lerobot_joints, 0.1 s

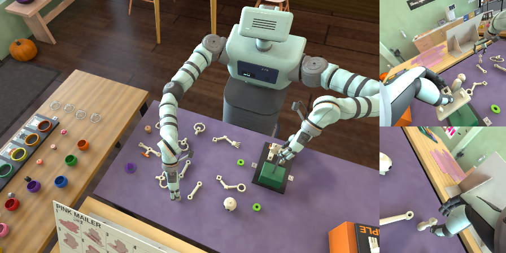R joints 95 36 -57 48 91 -69 26, 766 -130 96, 0 0 -100, 92 39 -1, 34, tips 13 16 105, 18 62 105, 3 62 105. L joints 98 91 -56 119 110 -74 87, 537 200 258, 0 -38 -92, -100 1 -1, 21, tips 13 -23 106, 18 -57 107, 3 -57 108. Torso joints 127. Base. Camera 1064 135 1098, -49 -28 -82, -41 91 -7
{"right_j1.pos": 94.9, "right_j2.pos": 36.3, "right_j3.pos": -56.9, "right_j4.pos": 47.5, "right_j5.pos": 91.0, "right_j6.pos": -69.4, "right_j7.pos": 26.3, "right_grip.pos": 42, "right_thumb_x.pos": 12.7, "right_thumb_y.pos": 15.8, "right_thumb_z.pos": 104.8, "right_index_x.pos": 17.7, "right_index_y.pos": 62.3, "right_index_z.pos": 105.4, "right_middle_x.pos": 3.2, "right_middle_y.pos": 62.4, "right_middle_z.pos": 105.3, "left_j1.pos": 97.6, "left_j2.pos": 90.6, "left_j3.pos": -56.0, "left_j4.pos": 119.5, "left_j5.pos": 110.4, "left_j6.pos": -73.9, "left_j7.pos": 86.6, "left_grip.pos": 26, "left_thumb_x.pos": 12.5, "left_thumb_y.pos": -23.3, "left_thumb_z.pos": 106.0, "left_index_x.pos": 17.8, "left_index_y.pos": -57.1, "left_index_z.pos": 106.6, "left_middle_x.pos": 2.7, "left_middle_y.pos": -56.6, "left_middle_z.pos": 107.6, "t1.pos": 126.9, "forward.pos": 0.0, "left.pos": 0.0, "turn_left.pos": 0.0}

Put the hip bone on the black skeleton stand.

{"right_j1.pos": 94.6, "right_j2.pos": 36.2, "right_j3.pos": -56.9, "right_j4.pos": 47.5, "right_j5.pos": 90.8, "right_j6.pos": -69.0, "right_j7.pos": 26.1, "right_grip.pos": 42, "right_thumb_x.pos": 12.1, "right_thumb_y.pos": 15.9, "right_thumb_z.pos": 104.9, "right_index_x.pos": 17.7, "right_index_y.pos": 62.1, "right_index_z.pos": 105.4, "right_middle_x.pos": 3.1, "right_middle_y.pos": 62.8, "right_middle_z.pos": 105.2, "left_j1.pos": 97.8, "left_j2.pos": 90.4, "left_j3.pos": -56.1, "left_j4.pos": 119.4, "left_j5.pos": 110.4, "left_j6.pos": -74.4, "left_j7.pos": 86.6, "left_grip.pos": 7, "left_thumb_x.pos": 13.6, "left_thumb_y.pos": -39.5, "left_thumb_z.pos": 101.9, "left_index_x.pos": 17.5, "left_index_y.pos": -49.3, "left_index_z.pos": 105.0, "left_middle_x.pos": 3.3, "left_middle_y.pos": -49.2, "left_middle_z.pos": 104.7, "t1.pos": 126.9, "forward.pos": 0.0, "left.pos": 0.0, "turn_left.pos": 0.0}
